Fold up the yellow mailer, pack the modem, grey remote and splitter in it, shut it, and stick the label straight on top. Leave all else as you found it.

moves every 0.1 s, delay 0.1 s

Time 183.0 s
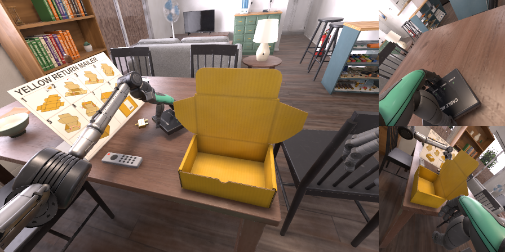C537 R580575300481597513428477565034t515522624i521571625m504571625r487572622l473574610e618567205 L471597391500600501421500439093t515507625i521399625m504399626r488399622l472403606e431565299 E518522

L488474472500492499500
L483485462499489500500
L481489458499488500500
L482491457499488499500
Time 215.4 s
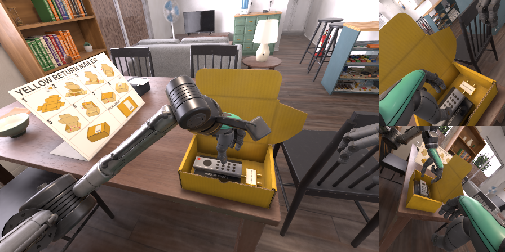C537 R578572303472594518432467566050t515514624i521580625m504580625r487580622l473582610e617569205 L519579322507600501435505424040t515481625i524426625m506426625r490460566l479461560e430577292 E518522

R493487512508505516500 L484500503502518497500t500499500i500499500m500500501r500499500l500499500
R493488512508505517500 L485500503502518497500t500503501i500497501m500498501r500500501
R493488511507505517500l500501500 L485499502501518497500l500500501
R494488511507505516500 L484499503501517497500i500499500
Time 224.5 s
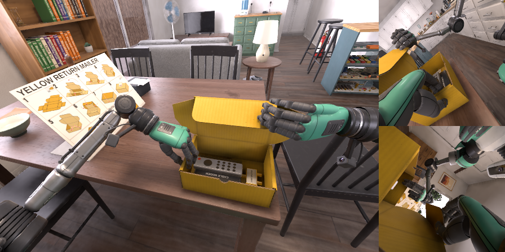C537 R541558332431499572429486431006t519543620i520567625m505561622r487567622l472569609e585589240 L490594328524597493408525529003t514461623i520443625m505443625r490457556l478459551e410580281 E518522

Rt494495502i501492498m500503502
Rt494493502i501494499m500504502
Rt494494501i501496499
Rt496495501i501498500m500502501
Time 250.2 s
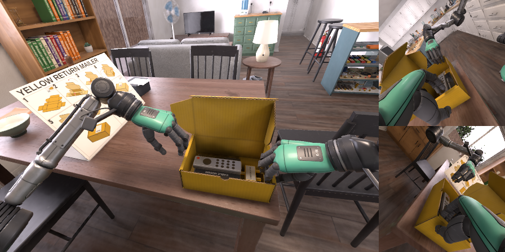C537 R543592313481594529406474521003t515537624i522555626m504556625r487558622l472554610e608578224 L480582331524597495406524523042t515482624i522424626m506424625r490459561l478460555e404575280 E518522

L479493511494495498500t500496500r500500502
L493496512490491496500i501504500r500500502l500500502
L500497512488489495500
L501497511487488495500r500501501
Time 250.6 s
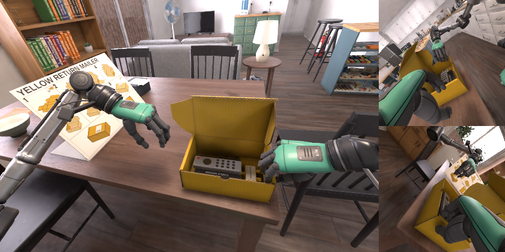C537 R543592313481594529406474521003t515537624i522555626m504556625r487558622l472554610e608578224 L470578334527596491405528516040t515481624i523426626m507426625r490459564l479461559e401572280 E518522

L501497511487488494500
L500497511488488494500
L500497511488488495500
L500498510488488495500
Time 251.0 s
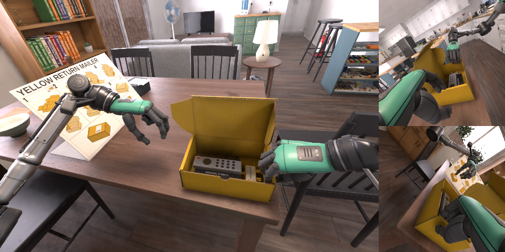C537 R543592313481594529406474521003t515537624i522555626m504556625r487558622l472554610e608578224 L470575338539589478408538490038t515480624i524427626m507426625r490460566l478461560e402573279 E518522

L500498510488488494500
L500497510488488494500
L500497511488488494500
L500498511488488494500
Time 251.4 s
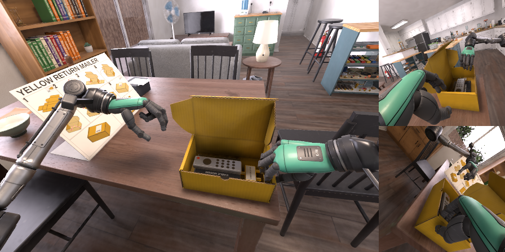C537 R543592313481594529406474521003t515537624i522555626m504556625r487558622l472554610e608578224 L471573341551581471415542467038t515480624i524427626m507426625r490460566l478461560e401575278 E518522

L500498510488488495500e495501493
L501498510488488495500e494500493
L500497510488488494500
L500498509488488494500
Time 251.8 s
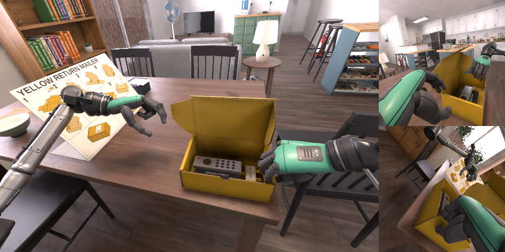C537 R543593313481594529406474521003t515537624i522555626m504556625r487558622l472554610e608578224 L471571345562572468425541448038t515480624i524427626m507426625r490460566l478461560e400576275 E518522

L500498509488488494500
L500498510488488495500
L500498510488488495500
L501498509488488494500
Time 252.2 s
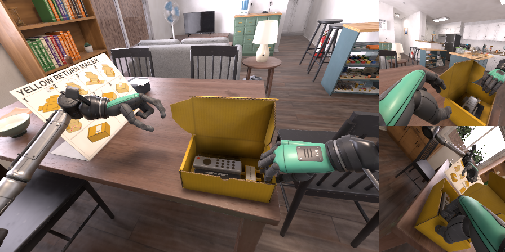C537 R543593313481594529406474521003t515537624i522555626m504556625r487558622l472554610e608578224 L471569348574560468440536428038t515480624i524427626m507426625r490460566l478461560e398577272 E518522

L501498509488487494500
L501498509488488494500
L500498509488488494500
L500497509488488494500
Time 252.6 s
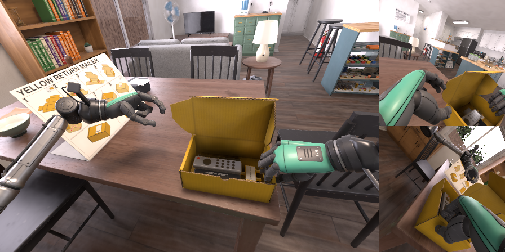C537 R543593313481594529406474521003t515537624i522555626m504556625r487558622l472554610e608578224 L471567352585546474460524412038t515480624i524427626m507426625r490460566l478461560e396578268 E518522

L501498508488488495500
L501498508488488495500
L501498508488488494500
L501498508489489494500
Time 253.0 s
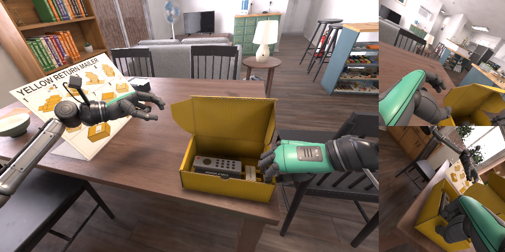C537 R543593313481594529406474521003t515537624i522555626m504556625r487558622l472554610e608578224 L472564355592534483478510403038t515480624i524427626m507426625r490460566l478461560e393576265 E518522

L501499506493493497500e492491497
hold
L501502502499500500500
hold
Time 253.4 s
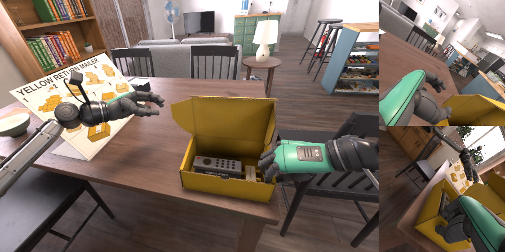C537 R543593313481594529406474521003t515537624i522555626m504556625r487558622l472554610e608578224 L472563357595528490489501401038t515480624i524427626m507426625r490460566l478461560e390573264 E518522

hold
hold
L500502503
L501504505
hold
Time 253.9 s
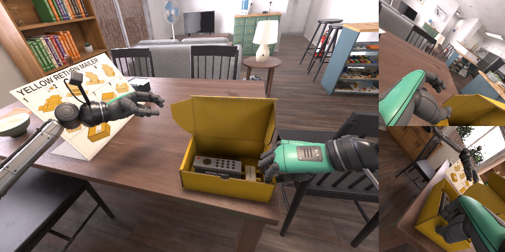C537 R543593313481594529406474521003t515537624i522555626m504556625r487558622l472554610e608578224 L472563357595528489489500401038t515480624i524427626m507426625r490460566l478461560e390573264 E518522

hold
hold
L508501502499499500500t500497500i500505500m500504500
L517502502498498501500t500496500i500506500m500505500
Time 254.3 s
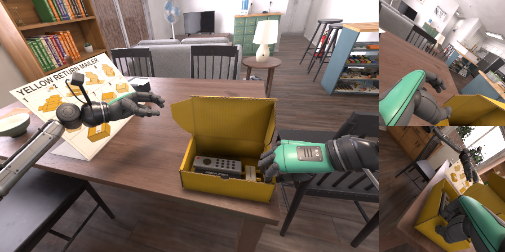C537 R543593313481594529406474521003t515537624i522555626m504556625r487558622l472554610e608578224 L472564357595528490489500401038t515480624i524427626m507426625r490460566l478461560e390574264 E518522

L521505501t500496500i500506500m500505500
L522507500t500496500i500504500m500505500
L523508500t500496500
L521507501t500496500i500504500m500505500
